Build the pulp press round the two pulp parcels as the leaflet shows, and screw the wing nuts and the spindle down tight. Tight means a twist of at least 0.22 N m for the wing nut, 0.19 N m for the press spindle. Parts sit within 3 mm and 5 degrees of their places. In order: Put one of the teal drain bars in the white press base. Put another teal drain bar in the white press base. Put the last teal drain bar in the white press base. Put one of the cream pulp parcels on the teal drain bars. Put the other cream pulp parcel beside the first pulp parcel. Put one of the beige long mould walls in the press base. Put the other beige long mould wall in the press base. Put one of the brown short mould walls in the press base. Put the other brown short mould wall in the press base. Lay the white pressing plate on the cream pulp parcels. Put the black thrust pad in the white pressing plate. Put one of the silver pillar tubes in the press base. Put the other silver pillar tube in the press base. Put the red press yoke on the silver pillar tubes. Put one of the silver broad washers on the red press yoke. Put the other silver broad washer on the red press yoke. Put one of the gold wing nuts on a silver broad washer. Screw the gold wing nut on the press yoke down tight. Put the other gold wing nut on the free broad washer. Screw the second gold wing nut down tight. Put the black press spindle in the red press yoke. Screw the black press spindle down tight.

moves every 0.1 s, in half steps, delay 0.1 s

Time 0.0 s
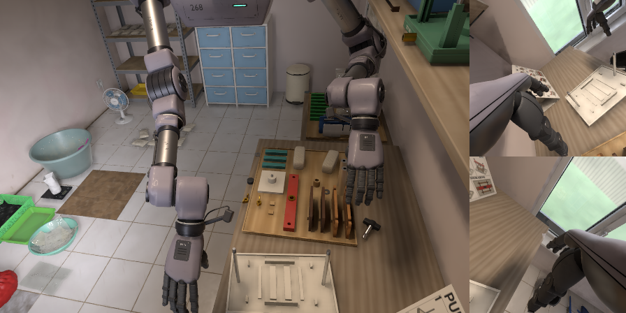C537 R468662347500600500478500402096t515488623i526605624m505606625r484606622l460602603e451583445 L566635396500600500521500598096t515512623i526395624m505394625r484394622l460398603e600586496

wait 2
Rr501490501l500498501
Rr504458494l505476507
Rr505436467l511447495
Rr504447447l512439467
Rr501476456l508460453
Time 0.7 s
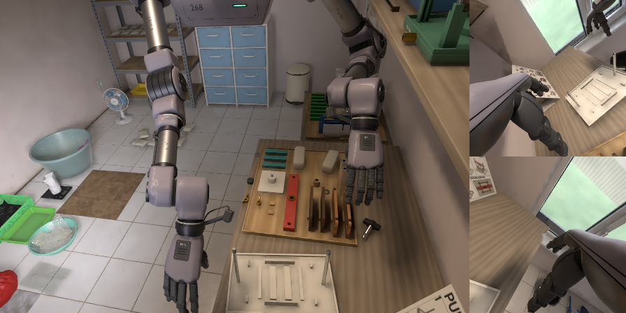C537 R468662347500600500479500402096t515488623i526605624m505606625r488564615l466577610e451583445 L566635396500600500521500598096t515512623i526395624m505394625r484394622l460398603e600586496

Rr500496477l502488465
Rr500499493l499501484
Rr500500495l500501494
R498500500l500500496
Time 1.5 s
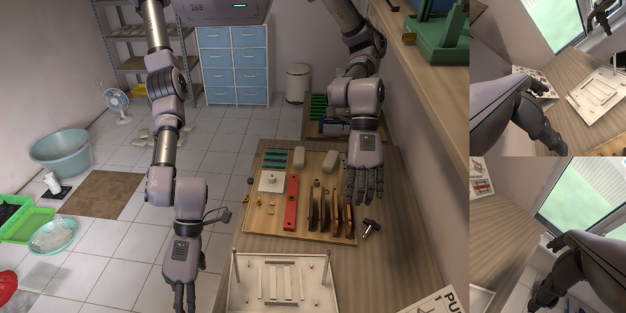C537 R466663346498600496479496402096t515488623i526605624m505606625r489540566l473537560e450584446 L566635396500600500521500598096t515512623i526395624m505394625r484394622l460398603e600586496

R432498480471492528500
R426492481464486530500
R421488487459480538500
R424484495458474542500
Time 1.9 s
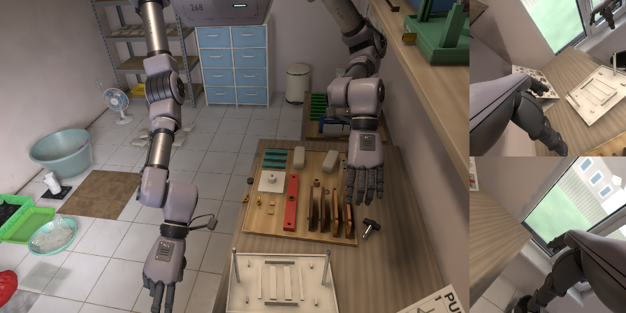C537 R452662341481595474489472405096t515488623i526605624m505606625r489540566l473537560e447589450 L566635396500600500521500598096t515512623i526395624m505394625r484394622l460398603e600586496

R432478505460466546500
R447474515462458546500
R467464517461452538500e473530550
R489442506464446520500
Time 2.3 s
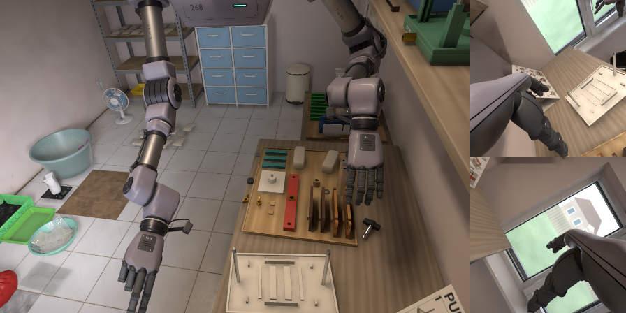C537 R437657340464573442524447419096t515488623i526605624m505606625r489540566l473537560e442596461 L566635396500600500521500598096t515512623i526395624m505394625r484394622l460398603e600586496

R511426496471442503500
R520430501487438494500
R519452517503440492500
R512472535521444495500
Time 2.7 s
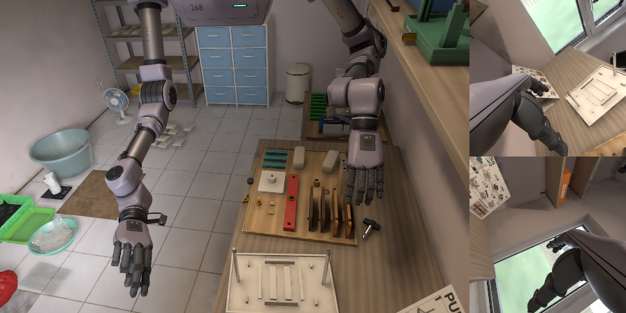C537 R438643340490556418556435448096t515488623i526605624m505606625r489540566l473537560e436599466 L566635396500600500521500598096t515512623i526395624m505394625r484394622l460398603e601586496

R496492548536452500500
R480504559548462504500
R463510565556474507500
R450512569559484510500
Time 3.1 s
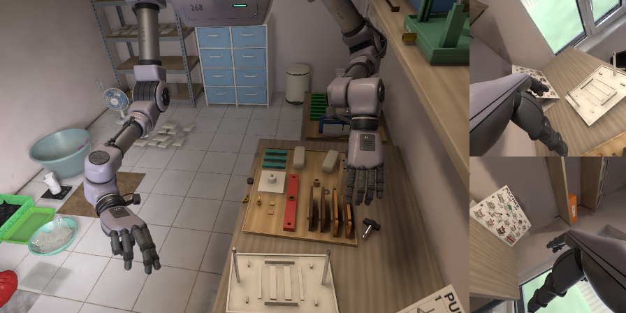C537 R439641350517574435572446457096t515488623i526605624m505606625r489540566l473537560e431599466 L566635396500600500521500598096t515512623i526395624m505394625r484394622l460398603e601586496

R440510569561494512500
R439506563555504513500
R437500558550510515500
R443496551544512516500
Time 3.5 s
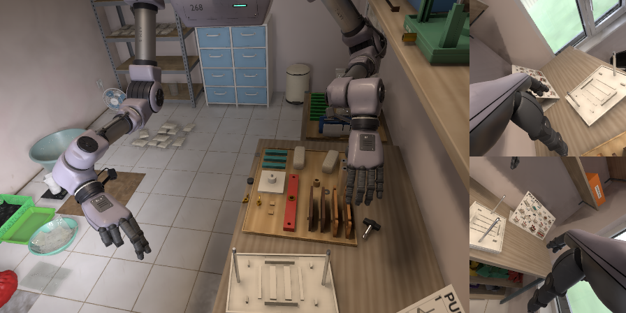C537 R427644366512595472579473445096t515488623i526605624m505606625r489540566l473537560e426599466 L566635396500600500521500598096t515512623i526395624m505394625r484394622l460398603e601586496

R455494541534512514500
R466494531525512510500
R479496519515508505500
R490498509508504501500
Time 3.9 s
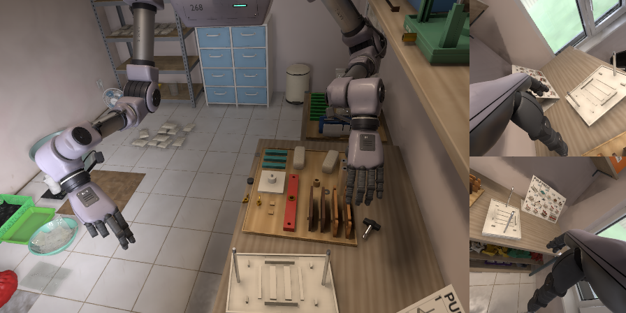C537 R416643377501600496575497434096t515488623i526605624m505606625r489540566l473537560e424598467 L566635396500600500521500598096t515512623i526395624m505394625r484394622l460398603e600586496

hold
hold
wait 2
B499500501
B498499505
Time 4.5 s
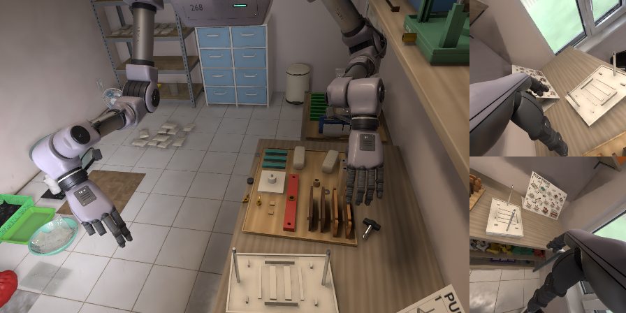C537 R415643378500600500574500432096t515488623i526605624m505606625r489540566l473537560e424598467 L566635396500600500521500598096t515512623i526395624m505394625r484394622l460398603e600586496

B496497511
B494495517
B492494522
B490493527
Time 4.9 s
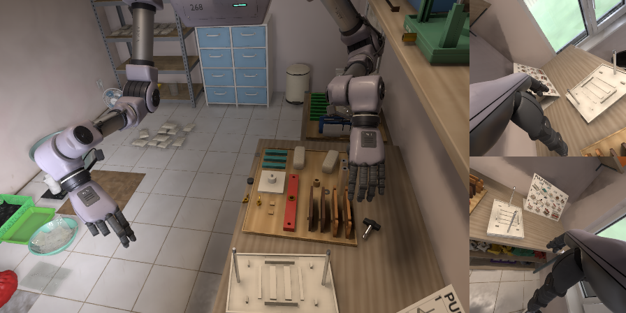C537 R418643377500600500576499434096t515488623i526605624m505606625r489540566l473537560e424598466 L568635400500600500519500598096t515512623i526395624m505394625r484394622l460398603e600586501

B488491532
B486489538
B485488543
B483487548
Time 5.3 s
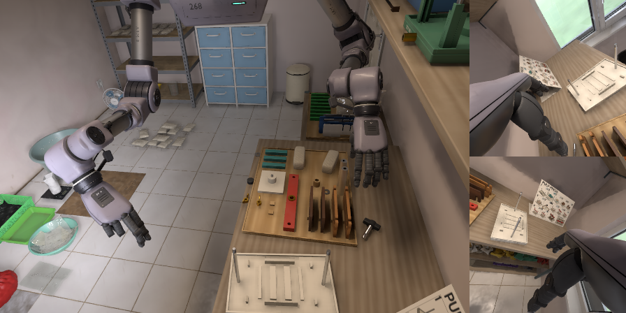C537 R427643376500600500581500442096t515488623i526605624m505606625r489540566l473537560e425598465 L574635413500600500510500600096t515512623i526395624m505394625r484394622l460398603e597586516

B482486551
B480484556
B479483559
B477482563
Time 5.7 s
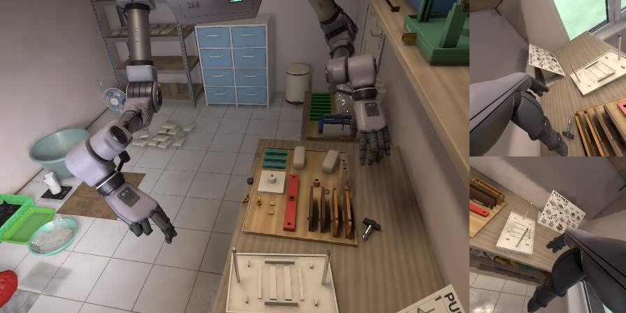C537 R442643376500600500589500455096t515488623i526605624m505606625r489540566l473537560e427598464 L582635435500600500494500600096t515512623i526395624m505394625r484394622l460398603e589586541

B476481568
B475480572
B474479574
B473478577
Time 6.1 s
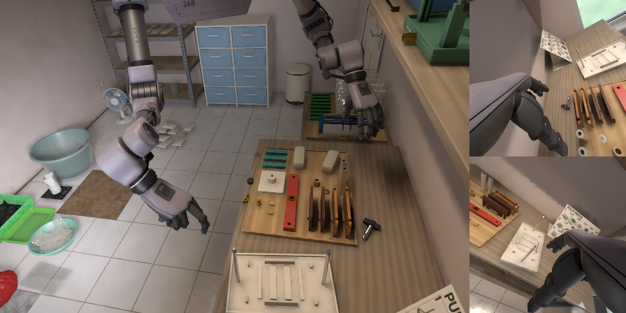C537 R462643380500600500596500473096t515488623i526605624m505606625r489540566l473537560e429598463 L587635465500600500475500597096t515512623i526395624m505394625r484394622l460398603e573586570

B472477580
B471477581
B471476583
B470475584
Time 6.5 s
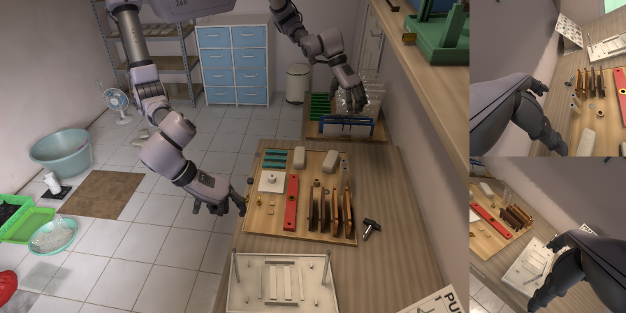C537 R484643389500600500600500497096t515488623i526605624m505606625r489540566l473537560e432598462 L586635501500600500453500588096t515512623i526395624m505394625r484394622l460398603e547586600

B470475586
B469474589
B469475588
B469474588
